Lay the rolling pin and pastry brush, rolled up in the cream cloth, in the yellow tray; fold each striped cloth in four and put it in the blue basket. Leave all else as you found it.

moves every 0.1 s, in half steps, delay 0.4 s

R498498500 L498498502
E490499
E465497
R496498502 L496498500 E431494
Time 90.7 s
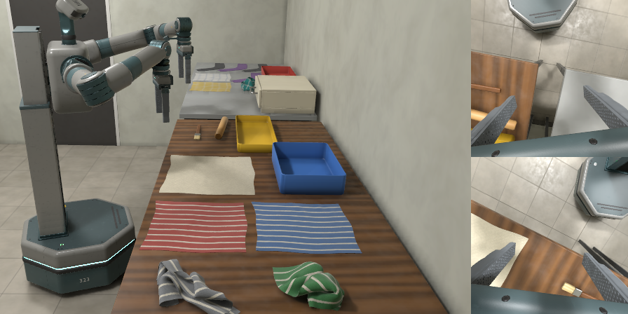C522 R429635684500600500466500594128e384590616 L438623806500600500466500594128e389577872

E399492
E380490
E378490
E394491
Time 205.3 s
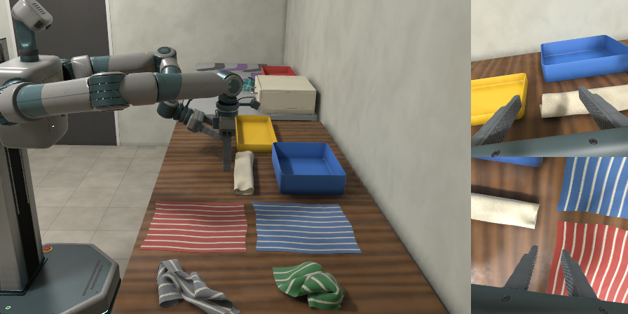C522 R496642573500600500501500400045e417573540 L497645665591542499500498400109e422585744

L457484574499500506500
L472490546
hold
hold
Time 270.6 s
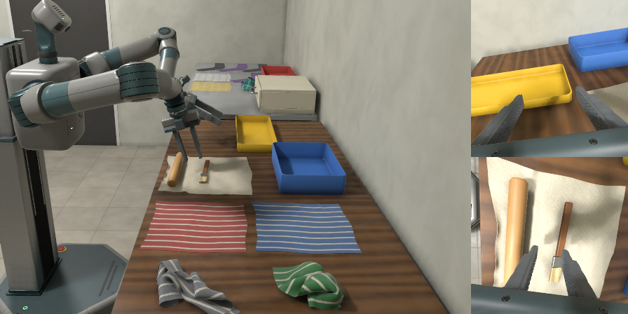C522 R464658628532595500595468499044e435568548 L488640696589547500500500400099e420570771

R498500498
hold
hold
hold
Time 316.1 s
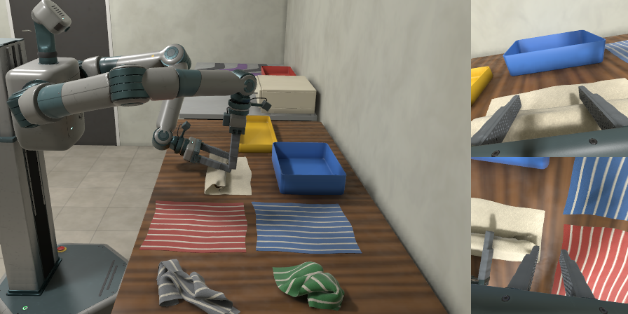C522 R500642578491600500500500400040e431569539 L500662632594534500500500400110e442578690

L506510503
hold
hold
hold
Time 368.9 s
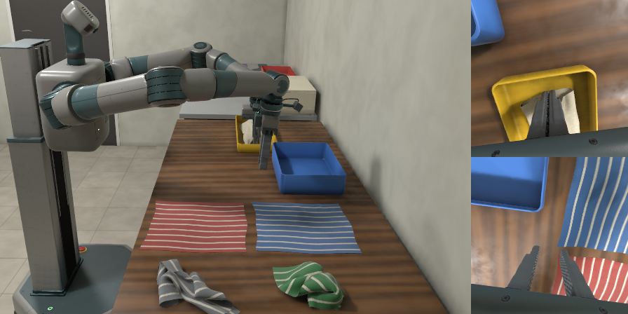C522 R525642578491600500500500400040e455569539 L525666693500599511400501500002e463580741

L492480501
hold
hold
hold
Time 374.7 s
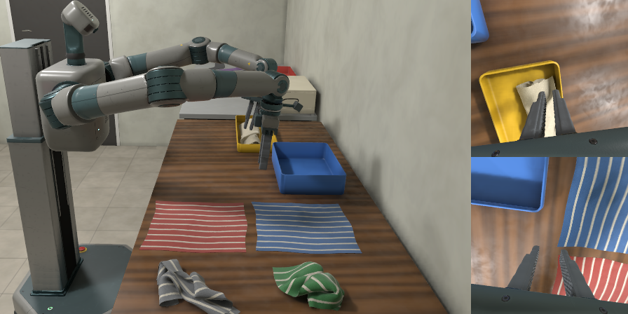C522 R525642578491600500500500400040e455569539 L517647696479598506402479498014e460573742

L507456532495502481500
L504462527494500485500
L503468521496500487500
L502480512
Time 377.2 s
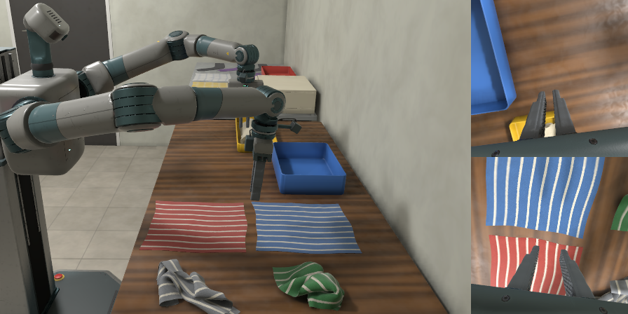C522 R515642518491600500500500400040e445569476 L510633645500600500400500500014e442565695

B496478500
B498489500
hold
L497498504
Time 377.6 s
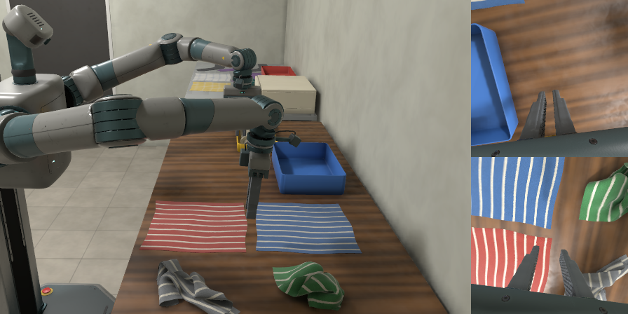C522 R512642497491600500500500400040e442569458 L507633624500600500400500500014e439565676

hold
hold
hold
E494500
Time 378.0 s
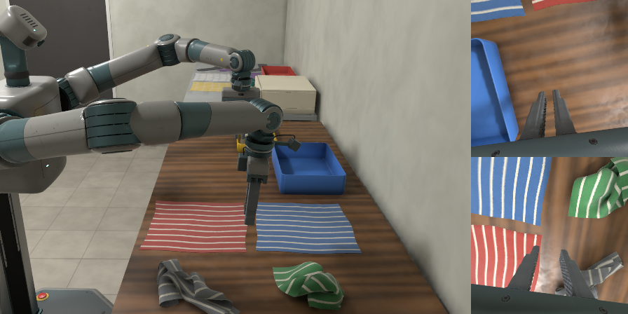C522 R511642494491600500500500400040e441569455 L507633621500600500400500500014e439566673

E473500
E442500
R498498502 E415500
E406500
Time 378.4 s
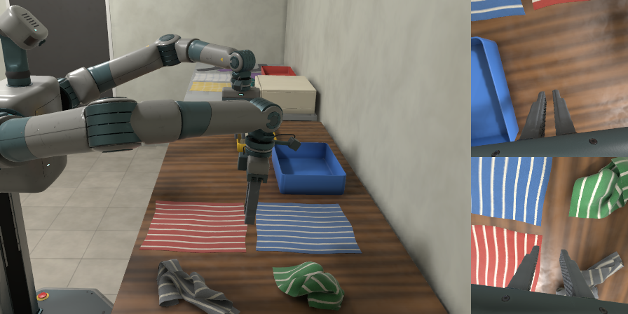C522 R511642494491600500500500400040e441569455 L507633621500600500400500500014e439565673

E421500
hold
hold
hold
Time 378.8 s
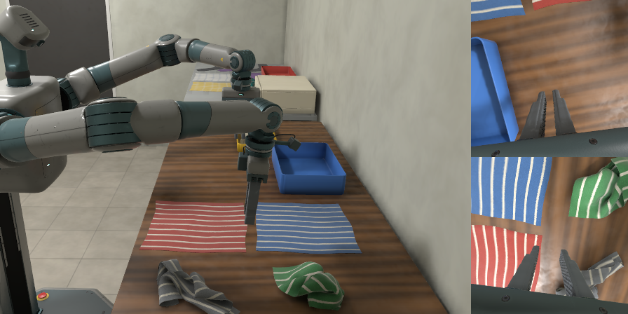C522 R512642494491600500500500400040e441569455 L507633621500600500400500500014e439565673

hold
hold
hold
hold
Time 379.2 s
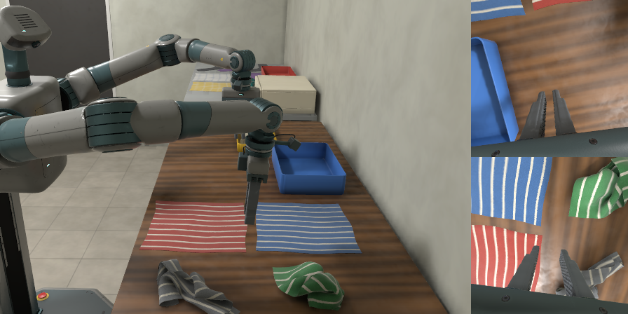C522 R512642494491600500500500400040e441569455 L507633621500600500400500500014e439565673

R487498504500500500496 L498502486500492500522
R472498510 L499504467499482498500
R455500516499500498500 L500508444499470498500
R442500522501500498500 L501508427499462498500
R434502524501500496500 L502510416499456498500
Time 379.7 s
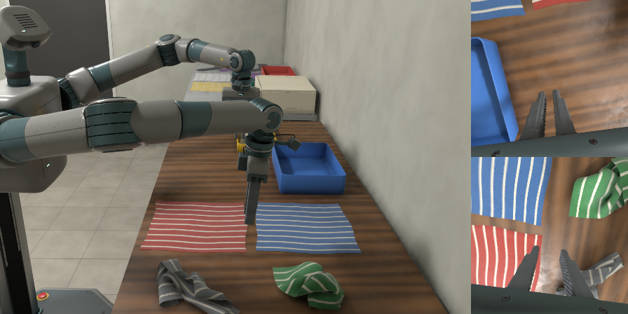C522 R511642494491600500500500400036e441569455 L507633621500600500400500499028e439565673

R433500526 L503512412499454496500
R431500527 L503514412499454496500
R431500527501500498500 L501514414499454496500
R431500527 L501512414497454497500e524496432
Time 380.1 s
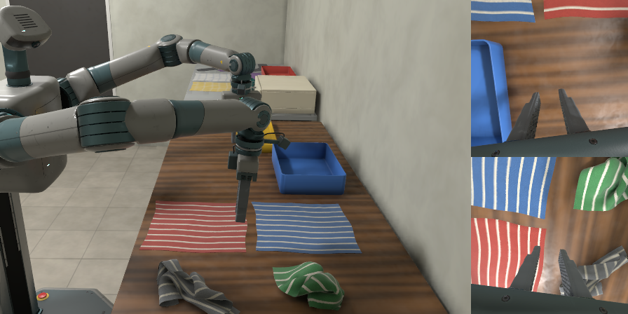C522 R503642497493600500500500400036e438567450 L507635610501600500402501480036e442565667

R431500527501500498500 L501512412497454497500
R431500527e485490486 L503510412499454496500
R431502527e486488488 L503512412499454496500
R431502529499500498500 L503514413499454496500
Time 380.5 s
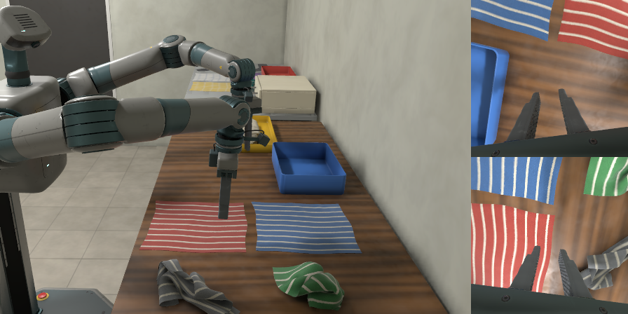C522 R492643502495600500500500400036e433565444 L508638596502600500411502455036e446564657

R431504533 L501516414497454497500
R430508540501500498500 L501518414497454497500
R428512545501500498500 L501520412497454497500
R427516551 L503522412497454497500
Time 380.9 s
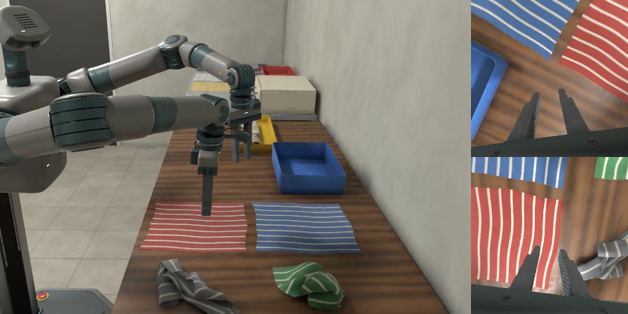C522 R481643506496600500500500400036e430563441 L508640581504600500426503433036e449563644

R427518555 L501524412497454497500
R428520559499500498500e514488527 L501526412497454497500
R426520560 L501528412496454495500
R426522560 L501528412496454495500
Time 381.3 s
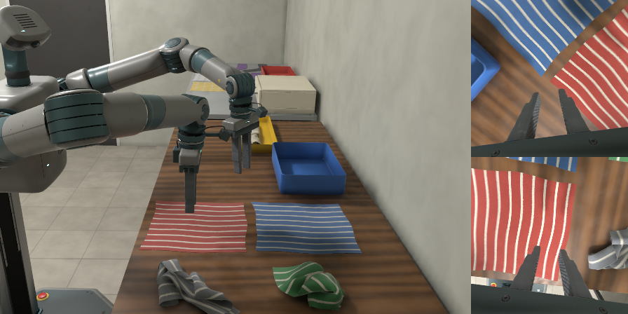C522 R470645513498600500500500400036e429561441 L509643566505600500446503416036e451564632

R425524558501500498500 L501532412496454495500
R428538559 L501544414495456497500
R434554557 L503558418495458497500
R446562550 L501564433498466499500e498548423
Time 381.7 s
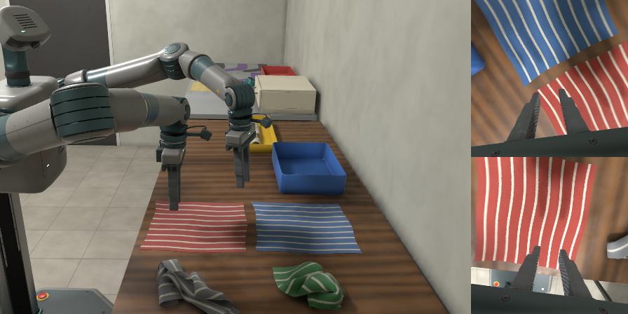C522 R459649522499600499500499400036e431559446 L509648551507600500470502405036e452567618

R461560539 L500560452498476499500
R475540522 L498540473
L497520489
L497504497499498498500
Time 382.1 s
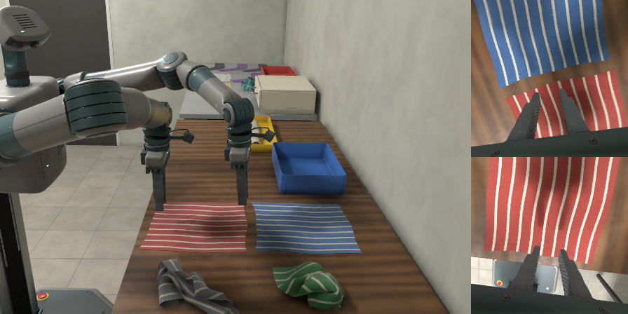C522 R448657532500600500500500400036e437560453 L509657538508600500494501400036e452574604

hold
R499498502
L499498502
hold
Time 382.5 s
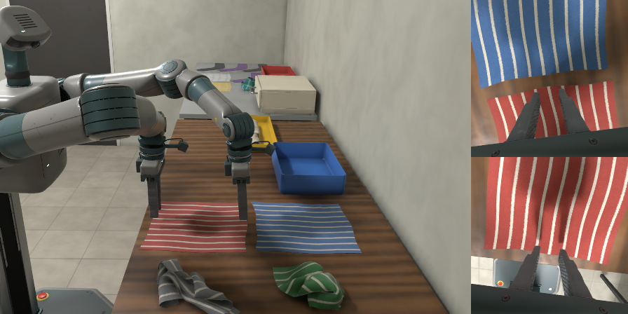C522 R445662534500600500500500400036e440563456 L509662534508600500500500400036e452577600

hold
R499498502 L497498505
hold
L499498504
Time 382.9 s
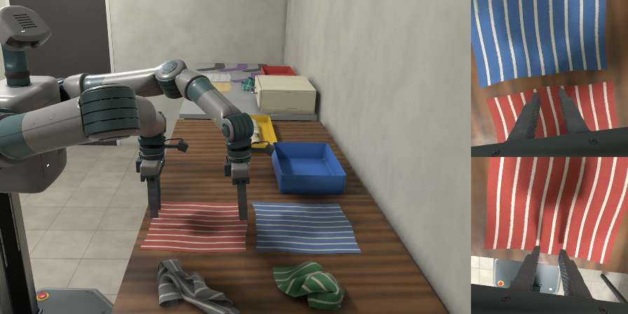C522 R445662534500600500500500400036e440563456 L509662534509600500500500400036e452577600

hold
hold
R497498503
hold
R497508503e504502507 L497508503
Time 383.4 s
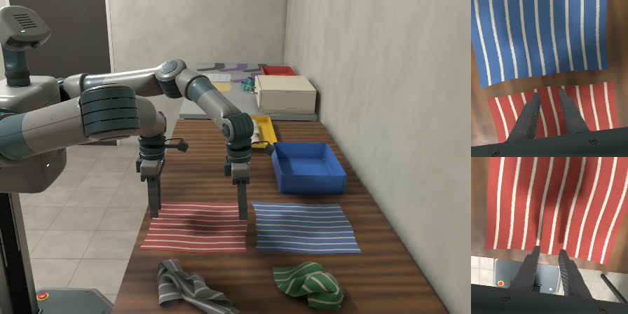C522 R445662534500600500500500400036e440563456 L510662534509600500500500400036e452577600

R499526502 L493524504
R499540502 L491538505
R499544502 L491542505
R499536502 L495532504
hold
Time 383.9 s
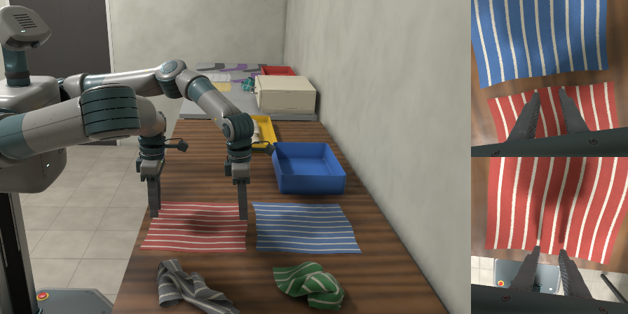C522 R445663535500600500500500400036e440563457 L510663534509600500500500400036e452577600

hold
hold
L496498501
hold
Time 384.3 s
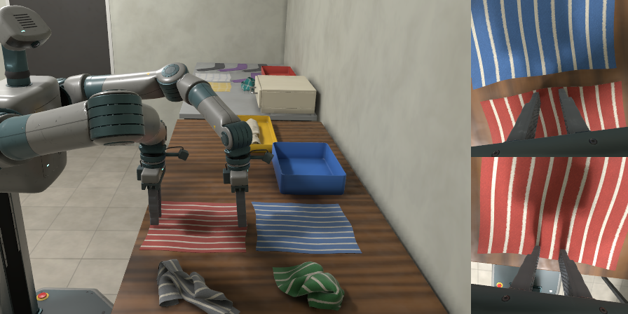C522 R445670535500600500500500400036e442567458 L509669535509600500500500400036e453580600

hold
hold
hold
L496498501
hold
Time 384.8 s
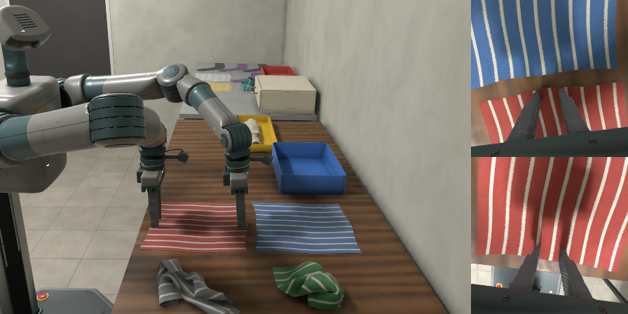C522 R445670535500600500500500400036e443567458 L508670534509600500500500400036e453580600

hold
hold
R499500502
R499502502 L498502501
R499504502 L498504501
R498506501 L499506502
R498506501 L499506502
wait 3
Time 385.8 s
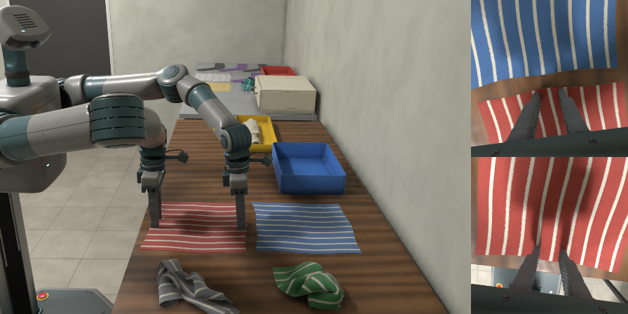C522 R445670535500600500500500400036e443568458 L508670534509600500500500400036e453581600

R498504501
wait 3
R498504501500500500497 L499504502500500500497
hold
L499504502500500500497
R498504501500500500497
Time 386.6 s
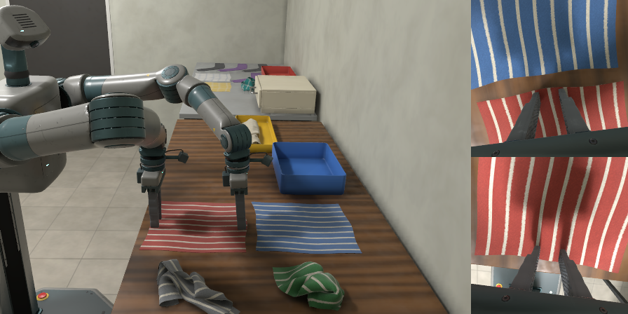C522 R445670535500600500500500400036e443568458 L508670534509600500500500400036e453581600

L499504502500500500497
R498504501500500500497
L499504502500500500497
R499504502500500500497
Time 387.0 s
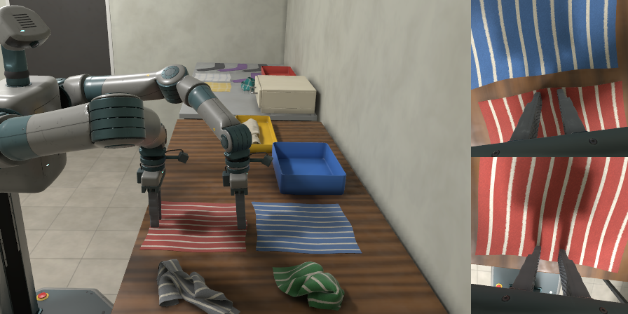C522 R445670535500600500500500400030e443568458 L508670534508600500500500400030e453581600

L497504503499500498497
R499504502500500500497
L499504502500500500497
R498504501500500500497
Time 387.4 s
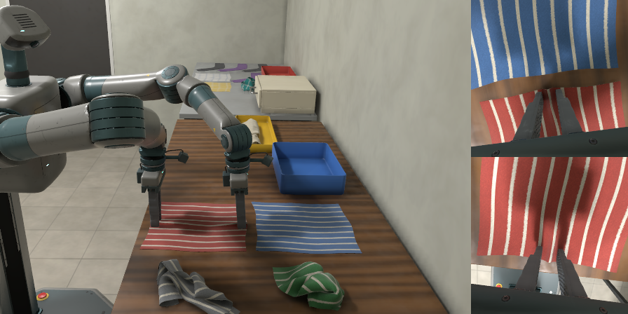C522 R445670535500600500500500400025e443568458 L508670534508600500500500400025e453581600

L498504501500500500497
R498504501500500500497
L499504502500500500497
R498504501500500500497
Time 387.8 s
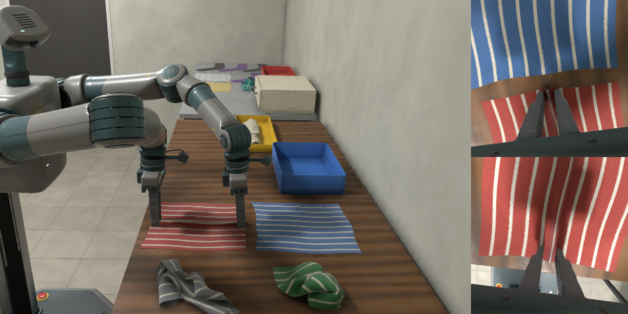C522 R445670535500600500500500400019e443568458 L508670534509600500500500400019e453581600

L499504502500500500497
R498504501500500500497
L499504502499500498497
R496504501500500500497
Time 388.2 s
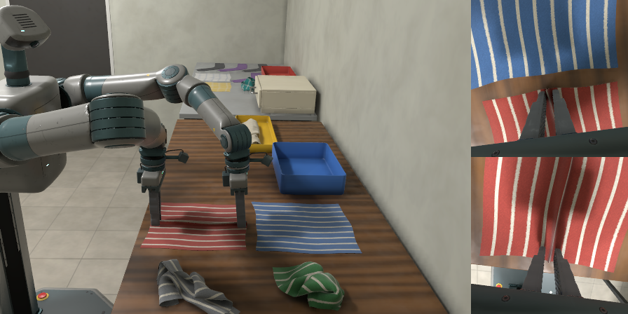C522 R445670535500600500500500400014e443568458 L508670534509600500500500400014e453581600

L499506502500500500497
R498504501500500500497 L499504502
hold
hold
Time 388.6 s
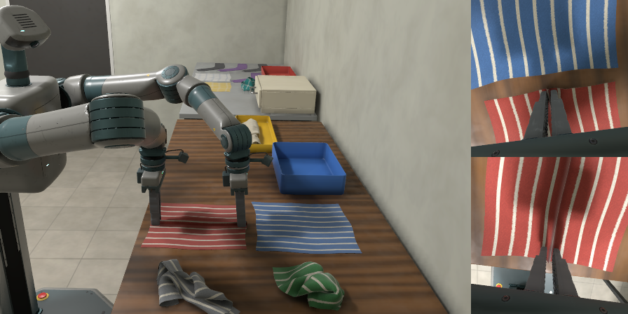C522 R445670535500600500500500400007e443568458 L508670534509600500500500400006e453581600

hold
hold
L499506502
hold
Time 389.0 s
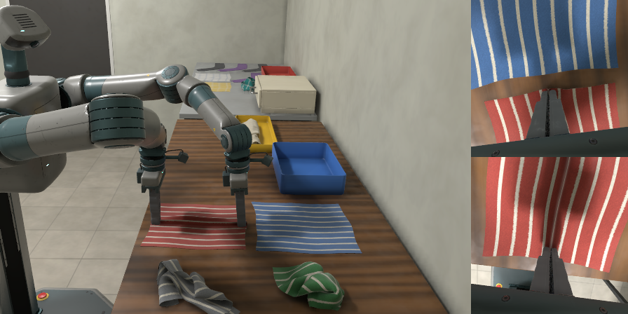C522 R445670535500600500500500400002e443568458 L508670534508600500500500400002e453581600

hold
L499504502
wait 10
L499506502
hold
hold
R499504502500500500497 L499506502500500500497
hold
hold
hold
hold
hold
hold
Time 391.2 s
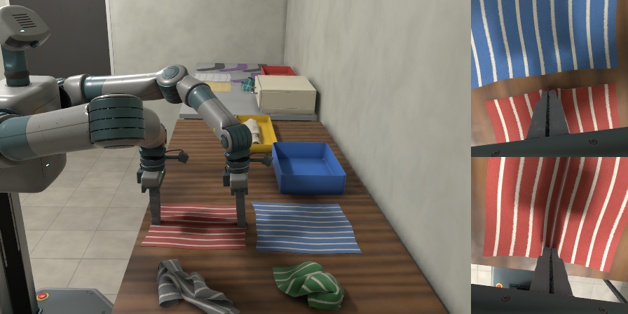C522 R445670535500600500500500400002e443568458 L508670534508600500500500400002e453581600

hold
R498494501 L499494502
R498482501 L499482502
R498464501 L499466502
R496448501 L497448503
R494440502498500499500 L497440503499502498500
R496438501 L497436503
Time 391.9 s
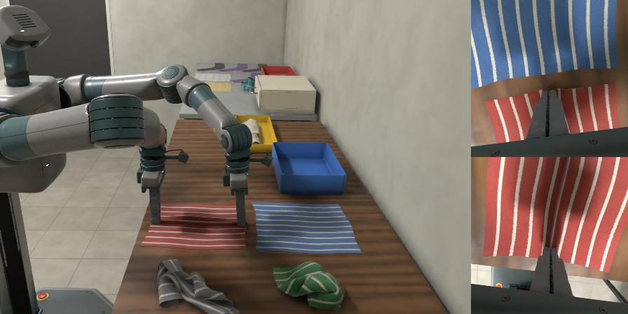C522 R445670535500600500500500400002e442568457 L508670534508600500500500400002e453581600

R499440502 L499438502
R499440502e482466495 L499440502
R499440502e481466493 L499438502
R498438501e479466494 L497440503
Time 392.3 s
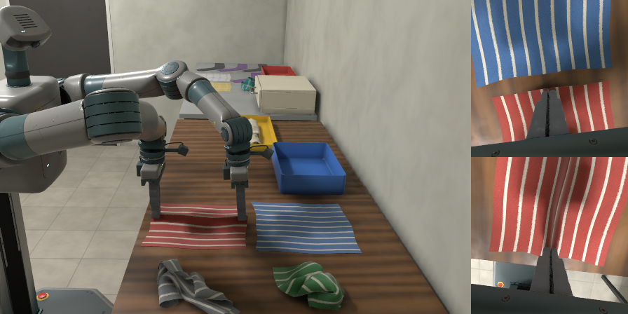C522 R445662535500600500500500400002e440562456 L509663534509600500500500400002e452575601

R498438501 L499436502
R498438501 L499438502
R499438502 L499438502
R497442503 L498440501
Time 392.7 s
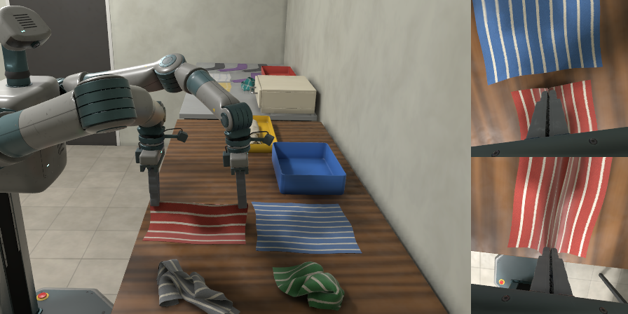C522 R445653535500600500500500400002e436556456 L509653535509600500499500400002e451570602

R497448503 L497448503
R497458503 L497458503
R498472501 L497472503
hold
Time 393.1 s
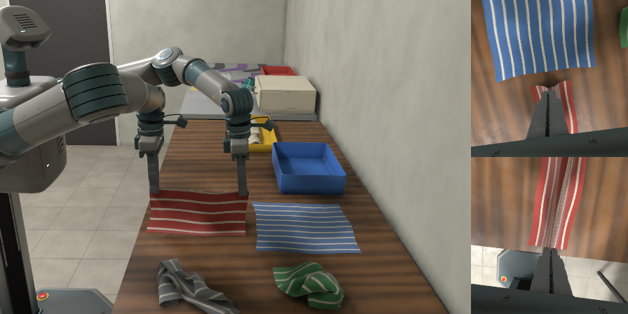C522 R445643535500600500500500400002e433551454 L509643535509600500499500400002e449566601

hold
hold
hold
hold
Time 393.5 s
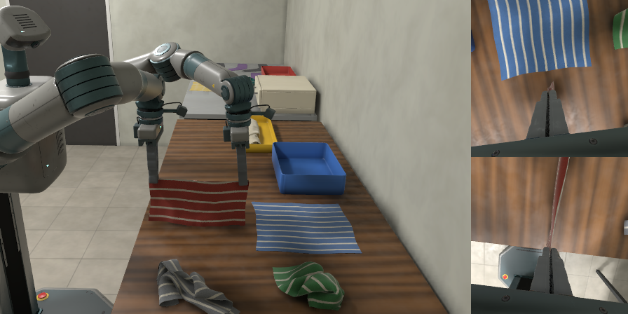C522 R445636535500600500500500400002e431549454 L509636535509600500500500400002e448563601

hold
R496500501
hold
hold
